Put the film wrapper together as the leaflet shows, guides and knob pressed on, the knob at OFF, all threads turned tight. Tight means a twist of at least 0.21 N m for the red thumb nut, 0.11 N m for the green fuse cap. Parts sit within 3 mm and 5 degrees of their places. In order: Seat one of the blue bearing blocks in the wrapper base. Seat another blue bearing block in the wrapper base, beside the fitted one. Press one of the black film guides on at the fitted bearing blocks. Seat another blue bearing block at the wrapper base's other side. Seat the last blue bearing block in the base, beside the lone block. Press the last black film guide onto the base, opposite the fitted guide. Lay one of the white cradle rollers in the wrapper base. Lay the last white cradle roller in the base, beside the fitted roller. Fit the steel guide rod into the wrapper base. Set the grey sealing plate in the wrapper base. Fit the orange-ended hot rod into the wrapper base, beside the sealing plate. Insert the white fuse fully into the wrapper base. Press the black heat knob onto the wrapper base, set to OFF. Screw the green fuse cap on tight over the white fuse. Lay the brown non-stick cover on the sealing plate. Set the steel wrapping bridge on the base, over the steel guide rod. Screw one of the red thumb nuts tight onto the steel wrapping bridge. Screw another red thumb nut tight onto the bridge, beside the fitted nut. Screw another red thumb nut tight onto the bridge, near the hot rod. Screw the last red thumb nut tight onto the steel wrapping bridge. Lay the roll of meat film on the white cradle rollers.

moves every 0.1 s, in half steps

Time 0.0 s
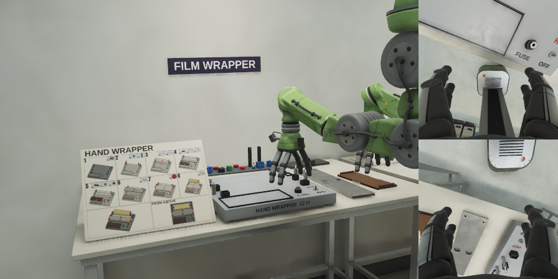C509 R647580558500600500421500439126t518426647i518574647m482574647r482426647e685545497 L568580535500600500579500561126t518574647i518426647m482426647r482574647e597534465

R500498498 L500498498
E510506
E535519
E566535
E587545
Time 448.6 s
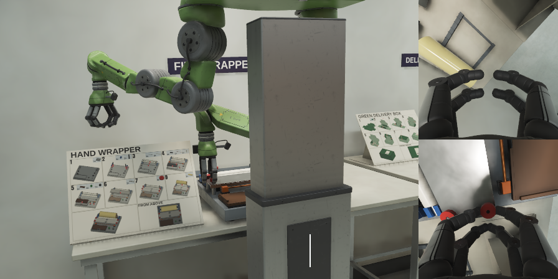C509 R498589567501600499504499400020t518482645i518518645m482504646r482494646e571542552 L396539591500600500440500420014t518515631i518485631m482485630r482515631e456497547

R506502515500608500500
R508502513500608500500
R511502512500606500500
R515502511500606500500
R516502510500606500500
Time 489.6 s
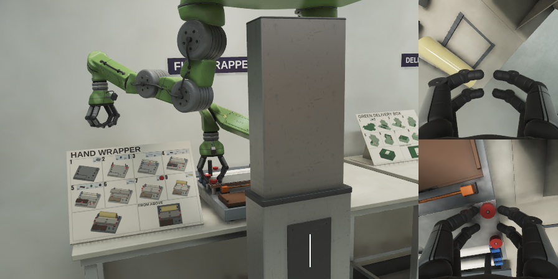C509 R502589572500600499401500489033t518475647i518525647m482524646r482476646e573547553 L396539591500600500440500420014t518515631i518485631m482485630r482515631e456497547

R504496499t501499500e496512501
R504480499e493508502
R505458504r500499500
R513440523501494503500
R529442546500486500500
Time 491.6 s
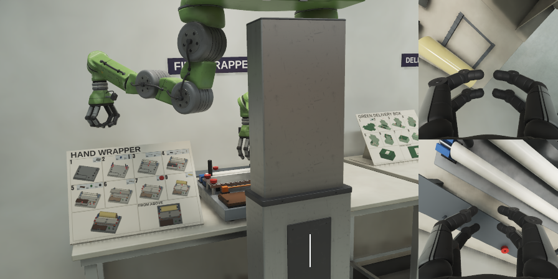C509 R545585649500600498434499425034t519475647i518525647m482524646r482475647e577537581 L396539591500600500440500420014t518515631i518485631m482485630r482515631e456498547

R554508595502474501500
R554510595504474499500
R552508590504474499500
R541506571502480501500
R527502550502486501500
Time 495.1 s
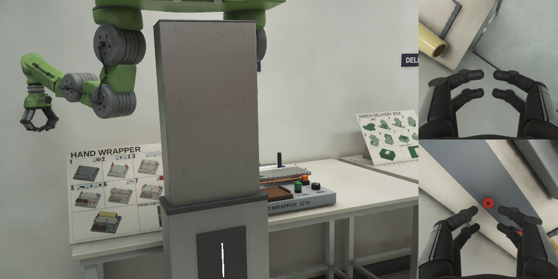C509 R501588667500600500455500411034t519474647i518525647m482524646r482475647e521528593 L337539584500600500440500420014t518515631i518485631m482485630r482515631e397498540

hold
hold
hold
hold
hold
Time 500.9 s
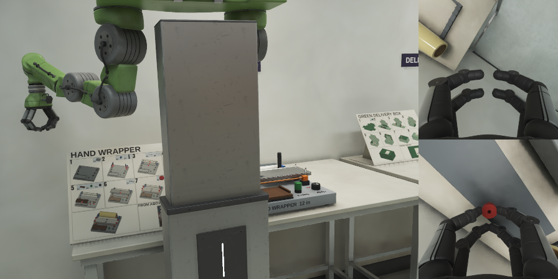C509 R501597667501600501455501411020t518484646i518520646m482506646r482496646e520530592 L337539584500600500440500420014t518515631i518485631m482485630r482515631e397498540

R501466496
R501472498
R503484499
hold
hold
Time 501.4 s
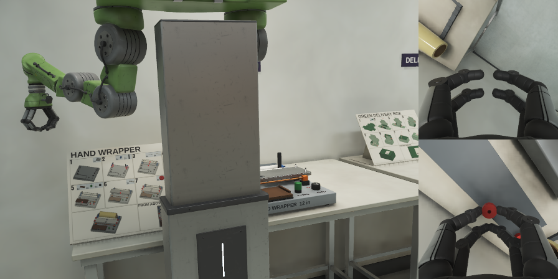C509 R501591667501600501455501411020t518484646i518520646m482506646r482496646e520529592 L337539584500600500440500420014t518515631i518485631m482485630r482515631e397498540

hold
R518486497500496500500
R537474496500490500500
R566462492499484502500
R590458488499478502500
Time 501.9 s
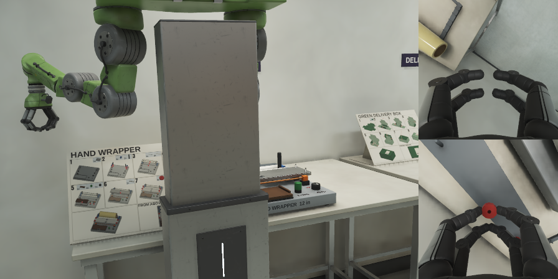C509 R510586666500600501463501407020t518484646i518520646m482506646r482496646e524529590 L337539584500600500440500420014t518515631i518485631m482485630r482515631e397498540

R601456483500474500500
R602458477498472499500
R601462468498468499500
R599466457499466497500
R593474442499466497500
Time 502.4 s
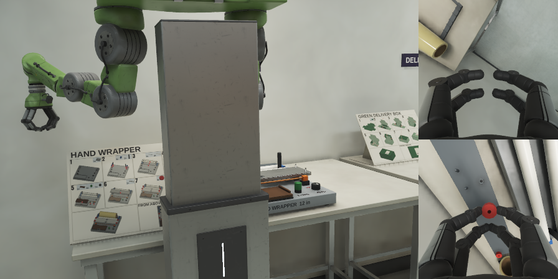C509 R537576658500600501490501400020t518484646i518520646m482506646r482496646e534529583 L337538584500600500440500420014t518515631i518485631m482485630r482515631e397498540

R588480432498466499500
R582488424498464499500
R578494417498464499500
R573498413498464499500
R570500411498466499500
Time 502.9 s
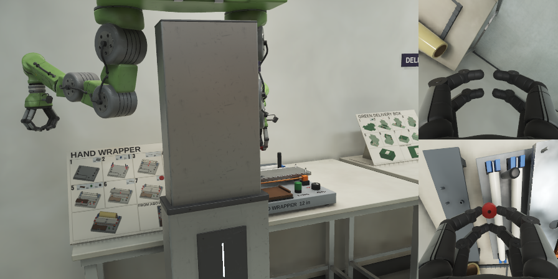C509 R557573638499600501522501403020t518484646i518520646m482506646r482496646e540530566 L338538584500600500440500420014t518515631i518485631m482485630r482515631e397498540

R570502410499466497500
R570502410499464497500
R570502410498464499500
R570500410498466499500
R570500410498466499500
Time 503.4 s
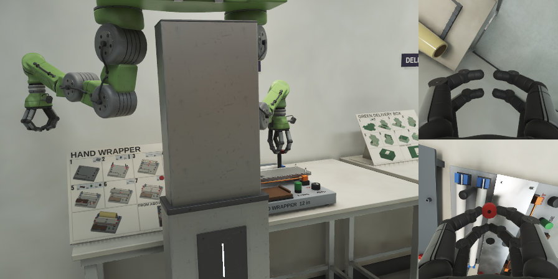C509 R573573617499600501549502413020t518484646i518520646m482506646r482496646e539529549 L337538584500600500440500420014t518515631i518485631m482485630r482515631e397498540

R570502410496464499500
R570502411496464499500
R566504417498466499500
R551514435498476499500
R533526458499484497500
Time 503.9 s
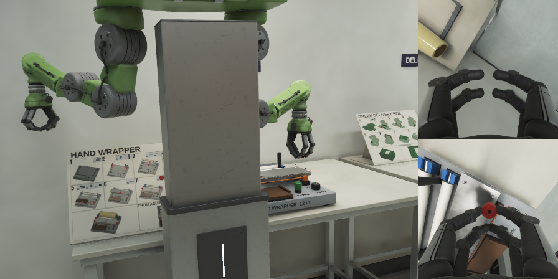C509 R591575595499600501573501431020t518484646i518520646m482506646r482496646e537526542 L337538584500600500440500420014t518515631i518485631m482485630r482515631e397498540

R515534480
R506534494
R503530499
R501526498500500500500
hold
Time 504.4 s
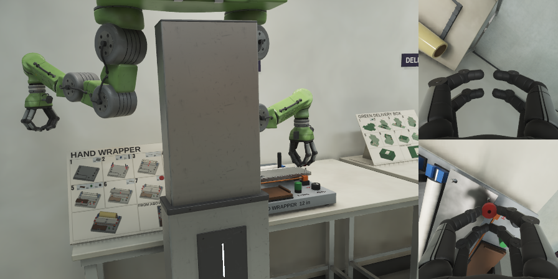C509 R592583593500600500574500433020t518484646i518520646m482506646r482496646e536529541 L337538584500600500440500420014t518515631i518485631m482485630r482515631e397498540

R501504498
R503500499
hold
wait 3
R507502504
R513504513
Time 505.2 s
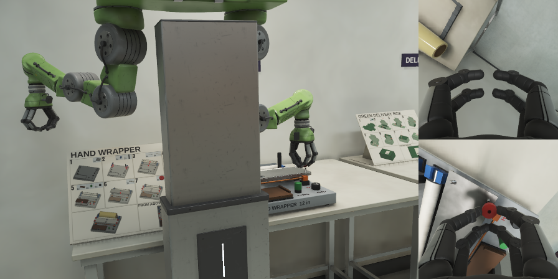C509 R593584594500600500574500433020t518484646i518520646m482506646r482496646e536530541 L337538584500600500440500420014t518515631i518485631m482485630r482515631e397498540

R513506513
R508506507
R503504503
R502504501
R501506498
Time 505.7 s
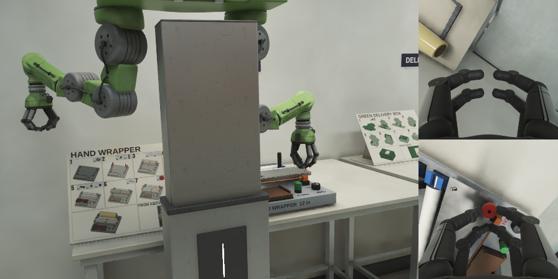C509 R594585596500600500574500433020t518484646i518520646m482506646r482496646e538530543 L338538584500600500440500420014t518515631i518485631m482485630r482515631e397498540

R501506496
R501506498
R503506499
hold
hold
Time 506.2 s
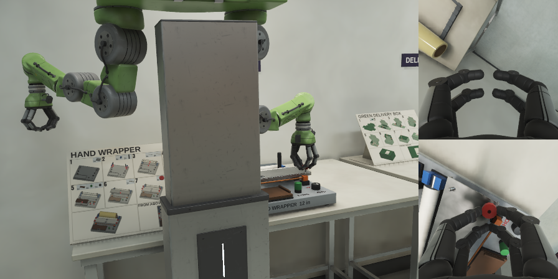C509 R594587596500600500574500433020t518484646i518520646m482506646r482496646e538531543 L337538584500600500440500420014t518515631i518485631m482485630r482515631e397498540

hold
R501506498
R501514498
hold
R501504498502502501500
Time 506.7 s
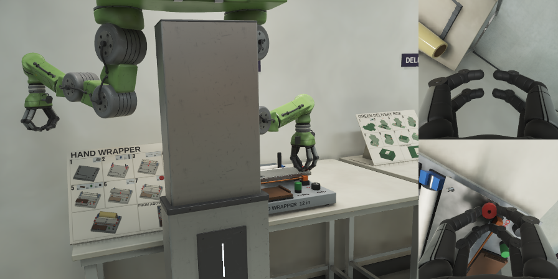C509 R594588596500600500574500433020t518484646i518520646m482506646r482496646e538532543 L337538584500600500440500420014t518515631i518485631m482485630r482515631e397498540

R500502500500522500500
R499502504500546500500
R497502509500574500500
R498502512500598500500
R499502515500608500500
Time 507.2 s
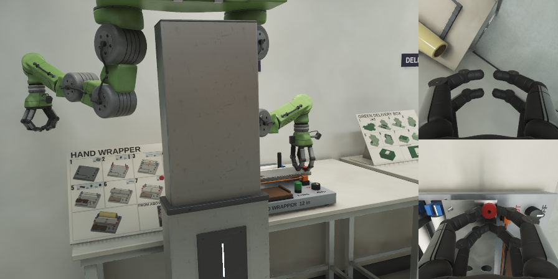C509 R593588598501600500523500403020t518484646i518520646m482506646r482496646e539534544 L337539584500600500440500420014t518515631i518485631m482485630r482515631e397498540

R503502516500610500500
R506502515502610501500
R510502514502610501500
R513502513500610500500
R514502509500610500500
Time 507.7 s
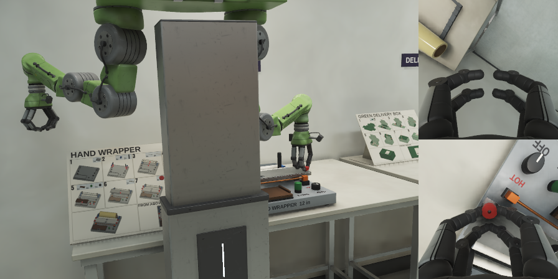C509 R594588602501600500430501429020t518484646i518520646m482506646r482496646e542538547 L337539584500600500440500420014t518515631i518485631m482485630r482515631e397498540

R516502508500610500500
R518502504502608501500
R519502500502608501500
R520502498500608500500
R519502494500608500500
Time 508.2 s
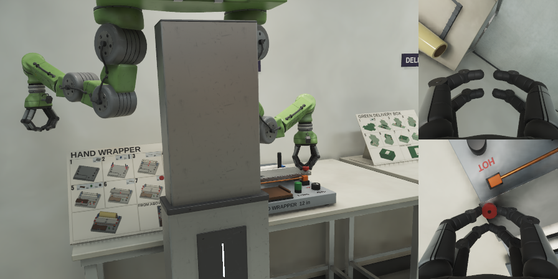C509 R598588603501600499401501510020t518484646i518520646m482506646r482496646e545541550 L337539584500600500440500420014t518515631i518485631m482485630r482515631e397498540

R518502491502610501500
R516502489502610501500
R513502485500608500500
R509502484500608500500
R508502482500610500500
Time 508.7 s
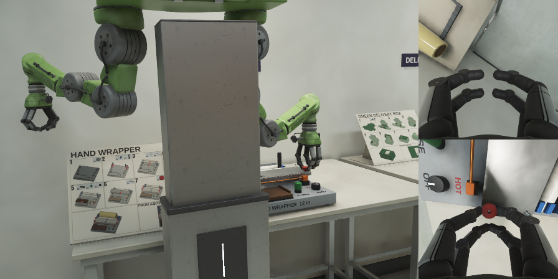C509 R601588600500600500454500589020t518484646i518520646m482506646r482496646e547544550 L337538584500600500440500420014t518515631i518485631m482485630r482515631e397498540

R504502482500610500500
R502502482500608500500
R497502482500608500500
R495502484500610500500
R492502487500610500500
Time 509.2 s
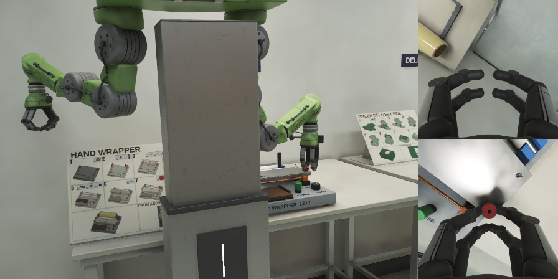C509 R600588596499600500559500581020t518484646i518520646m482506646r482496646e545547548 L337539584500600500440500420014t518515631i518485631m482485630r482515631e397498540

R489502488500608500500
R488502492500608500500
R487502494498606499500
R489502496498588499500
R492502497500564500500
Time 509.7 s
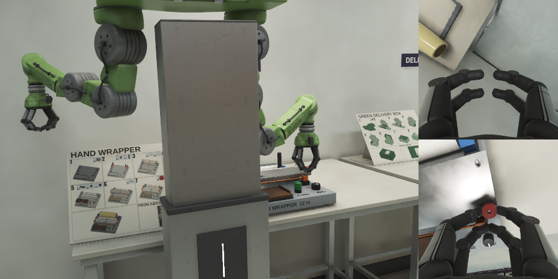C509 R597588594500600500599500510020t518484646i518520646m482506646r482496646e543550547 L337539584500600500440500420014t518515631i518485631m482485630r482515631e397498540

R496502499500534500500
R501502498500512500500
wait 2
Rt500516493i500476490m500477487r500523486
Rt500506498i500491497m500492496r500508496
Rt500499500i500501500m500501500r500499500
Rt500499500i500501500m500501500r500499500
Rt500499500i500502500m500501500r500499500
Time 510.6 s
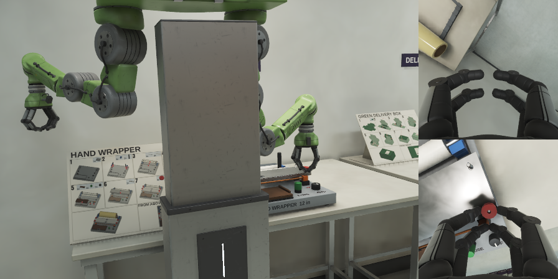C509 R596588594500600501600500495024t518482646i518522646m482508646r482494646e542551546 L337538584500600500440500420014t518515631i518485631m482485630r482515631e397498540

Rt500498500i500502500m500502500r500498500
Rt500494500i500506500m500507500r500493500
Rt500487500i500511501m500518500r500482500
Rt500490500r500481500
Rt500496500i500505500m500513500r500485500
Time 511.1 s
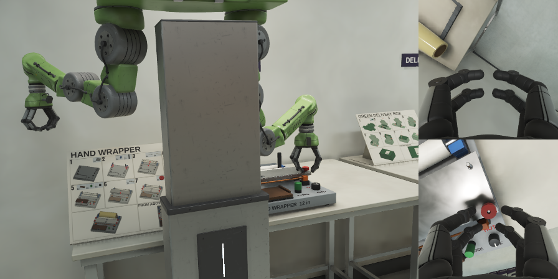C509 R597589594500600500600500495046t518470647i518532647m482523646r482478646e542551546 L338538584500600500440500420014t518515631i518485631m482485630r482515631e397498540

Rt500501500i500499500
Ri500497500
R503500499500496500500i500496500
R505500497500478500500
R509498499500456500500
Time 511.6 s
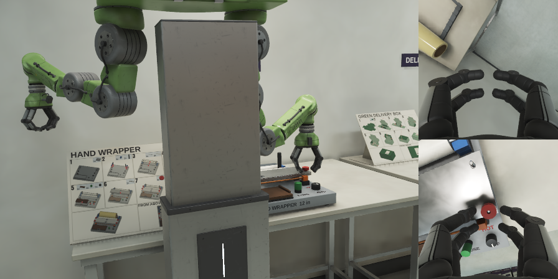C509 R597589594500600500600500506041t518472647i518529647m482527646r482473646e542551546 L337538584500600500440500420014t518515631i518485631m482485630r482515631e397498540

R513496500500428500500
R516496501500408500500i500499500
R517496506500398500500
R516498509500396500500
R513498511499394502500
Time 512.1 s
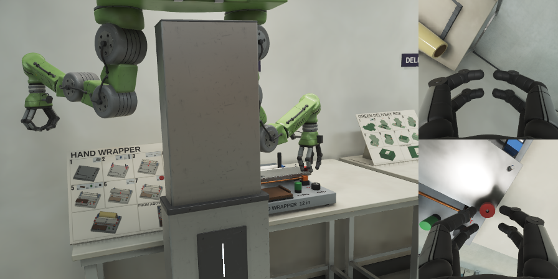C509 R601588596500600500560500580040t518472647i518528646m482527646r482473646e545548548 L338538584500600500440500420014t518515631i518485631m482485630r482515631e397498540

R509498511500394500500
R504498514500394500500
R501500515500396500500
R499500515500396500500
R497500514500394500500
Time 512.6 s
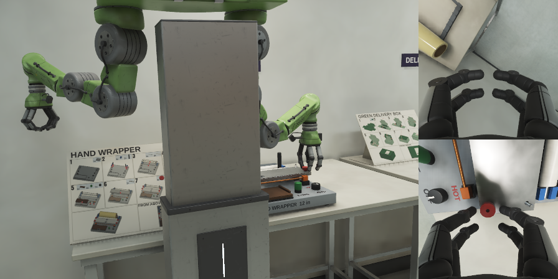C509 R602588600500600499468501595040t518472647i518528646m482527646r482473646e547545551 L338538584500600500440500420014t518515631i518485631m482485630r482515631e397498540

R494498513500394500500
R492498510500396500500
R489500507500396500500
R485500506500396500500
R484498503500396500500
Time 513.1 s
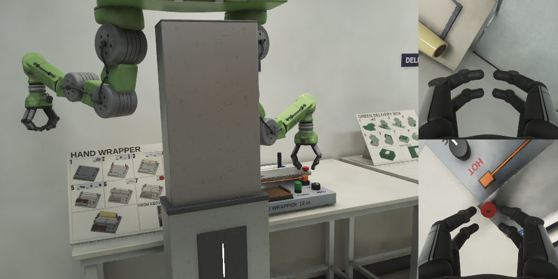C509 R599588603501600499407501536040t518472647i518528646m482527646r482473646e546543551 L338538584500600500440500420014t518515631i518485631m482485630r482515631e397498540

R485498501499396502500
R484500497499396502500
R485500493500394500500
R488500492500394500500
R489500490500396500500
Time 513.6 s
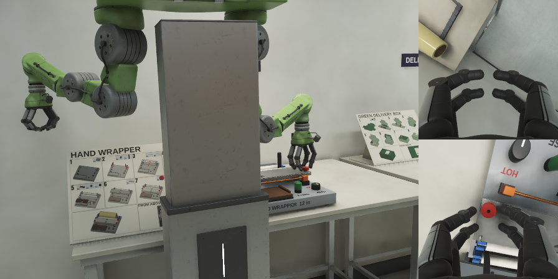C509 R595588602501600500423500436040t518472647i518528646m482527646r482473646e542540548 L337538584500600500440500420014t518515631i518485631m482485630r482515631e397498540

R490500486500396500500
R492498485499396502500
R496500482499396502500
R499500483500396500500
R502500482500394500500
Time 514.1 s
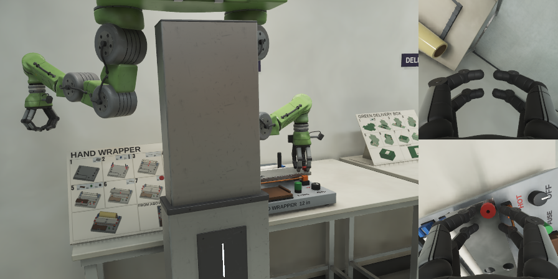C509 R593588599501600500498500400040t518472647i518528646m482527646r482473646e539537545 L337538584500600500440500420014t518515631i518485631m482485630r482515631e397498540

R506498483500394500500
R508500484500396500500
R509500486500400500500
R510500489499416502500
R509500492499440502500
